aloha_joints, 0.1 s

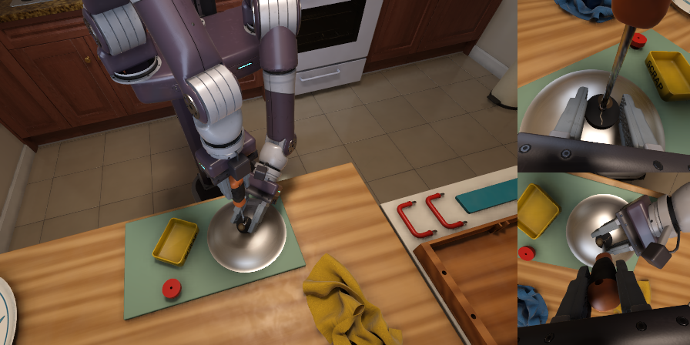R joints -11 24 24 91 1 41 -1, 466 -112 234, 0 1 -100, -20 98 1, 32. L joints -24 42 70 55 139 48 10, 470 -111 69, 44 -73 -51, -86 -51 -1, 41. Torso joints 768. Base. Camera 768 -190 693, -54 24 -81, 47 88 -5
[-0.412, 0.731, 1.214, 0.959, 2.418, 0.845, 0.174, 0.43, -0.186, 0.419, 0.414, 1.581, 0.010, 0.721, -0.018, 0.34, 0.768, 0.000, 0.000, 0.000]

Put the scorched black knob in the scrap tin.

[-0.412, 0.730, 1.214, 0.960, 2.418, 0.845, 0.174, 0.33, -0.182, 0.419, 0.420, 1.582, 0.010, 0.712, -0.537, 0.00, 0.768, 0.000, 0.000, 0.000]
